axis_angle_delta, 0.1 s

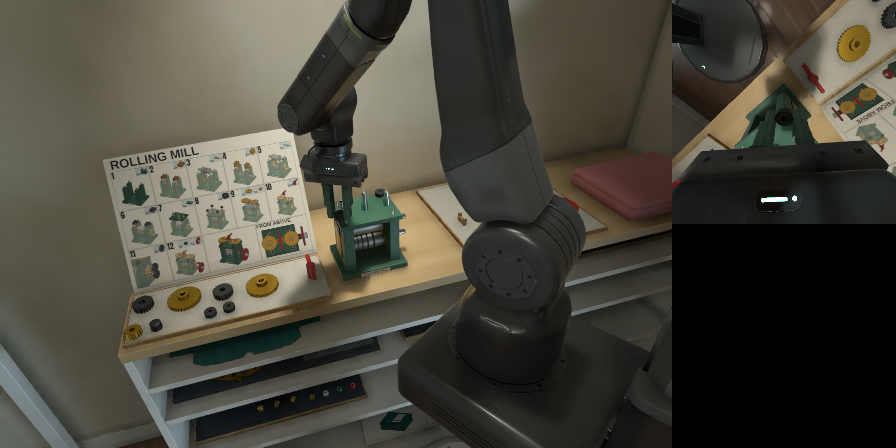R 432 -27 174, 0 1 -100, 91 41 0, 24. Camera -110 457 629, 63 -55 -55, -70 -71 -9

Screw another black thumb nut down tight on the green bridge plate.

position: -2.1 -4.6 0.1; rotation: -0.03 -0.02 1.00 17.0; gripper: 0.0
